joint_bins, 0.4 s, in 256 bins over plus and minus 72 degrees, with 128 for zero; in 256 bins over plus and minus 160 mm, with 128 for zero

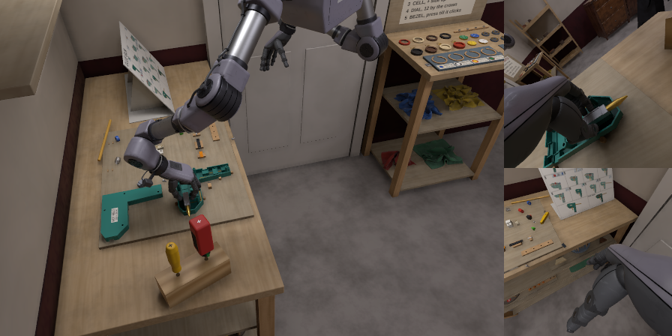R joints -29 1 136 -157 91 -165, 223 -64 1048, -37 43 -82, 92 6 -39, 96, tips 15 -12 123, 26 105 124, 5 106 125, -16 106 122, -40 102 103. L joints -27 58 79 86 -88 -147, 122 571 903, -1 0 -100, 63 78 -1, 23, tips 15 -27 124, 22 -65 125, 5 -65 125, -12 -42 61, -27 -39 55. Torso joints 730. Base. Camera -619 1124 1846, 47 -56 -68, -79 -61 -4

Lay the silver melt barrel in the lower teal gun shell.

128 128 128 128 128 128 255 128 128 128 128 128 128 128 128 128 128 128 128 128 128 128 122 135 133 135 132 130 65 128 128 128 128 127 128 128 128 128 128 129 129 128 128 128 128 128 128 128
